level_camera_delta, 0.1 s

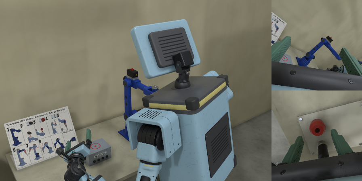R 286 1046 1736, -1 100 1, -56 -1 83, 62. L -276 715 1118, -9 -19 98, 83 -56 -3, 110. Base. Camera 1133, -1 39 92, 100 1 0

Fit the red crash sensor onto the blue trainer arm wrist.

R499519501500499500500 L500500500500500500500 B500500500
